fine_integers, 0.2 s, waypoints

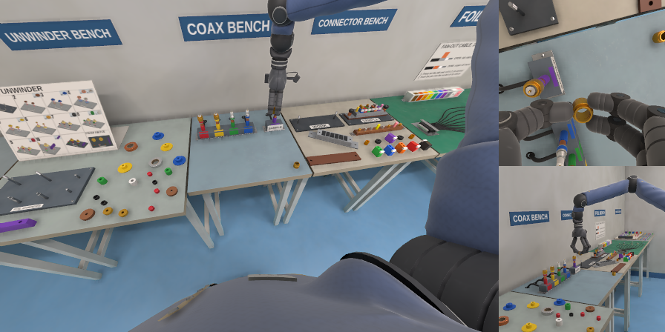R 771 -248 146, -6 2 -100, -95 30 7, 14, tips 0 -21 158, 15 16 160, -15 16 160. Base. Camera 132 -20 563, 63 -11 -77, -18 -98 0
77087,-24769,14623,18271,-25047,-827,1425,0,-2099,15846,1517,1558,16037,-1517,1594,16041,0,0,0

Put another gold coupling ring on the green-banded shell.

77922,-21948,15407,20201,-23373,-912,40,0,-1480,15552,1517,974,15764,-1517,908,15729,-7,3,-3
